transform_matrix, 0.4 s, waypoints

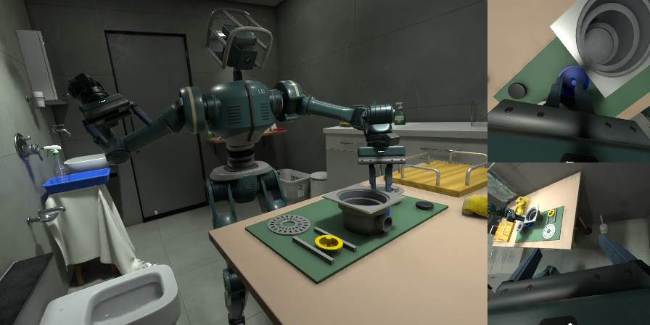R 341 -415 304, 59 51 -62, 42 -86 -30, 110. L 542 210 74, 19 -17 -97, -68 -73 -1, 24. Base. Camera 1016 -328 322, -93 30 -20, 32 94 -10
right matrix: 0.687 0.421 0.592 0.341 0.086 -0.856 0.510 -0.415 0.722 -0.299 -0.624 0.304; gripper: 0.110
left matrix: 0.706 -0.681 0.194 0.542 -0.659 -0.732 -0.172 0.210 0.259 -0.006 -0.966 0.074; gripper: 0.024
base: 0.000 0.000 0.000

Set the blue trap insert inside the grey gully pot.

left matrix: 0.647 -0.740 0.182 0.531 -0.714 -0.672 -0.197 0.205 0.268 -0.003 -0.963 0.074
